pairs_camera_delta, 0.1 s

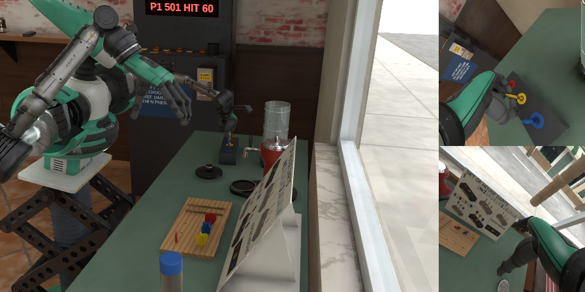R -131 -67 893, -2 93 36, 99 8 -14, 96, tips 15 -12 123, 21 106 124, 4 106 125, -13 107 122, -28 104 102. L 39 -34 1723, -12 91 39, -33 33 -88, 6, tips 18 -32 106, 18 -62 107, 6 -43 74, -10 -40 66, -22 -39 60. Base. Camera 669, 2 -93 -36

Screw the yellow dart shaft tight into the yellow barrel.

R: position x=+0 y=+0 z=+0 thumb thumb_x=+0 thumb_y=+0 thumb_z=+0 | L: position x=+0 y=+0 z=+0 rotation rx=+0.1 ry=+0.0 rz=+0.2 grip=-2 thumb thumb_x=+0 thumb_y=-3 thumb_z=+1 index index_x=+0 index_y=+3 index_z=+0 middle middle_x=-1 middle_y=+0 middle_z=+0 ring ring_x=+0 ring_y=+0 ring_z=-1 little little_x=+0 little_y=+0 little_z=+0 | base forward=+0 left=+0 turn_left=+0.0
